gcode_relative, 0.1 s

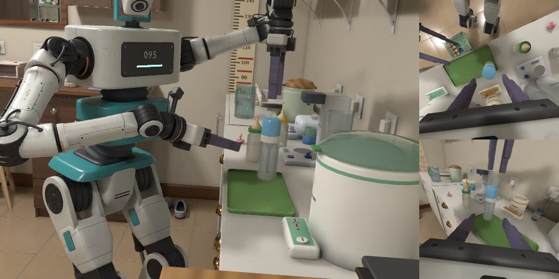R 414 33 140, 17 93 -32, 98 -17 0, 80. L 448 213 266, 1 0 -100, -39 92 0, 76. Base. Camera 1126 -909 453, -61 75 -25, 77 64 6

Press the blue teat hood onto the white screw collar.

M2
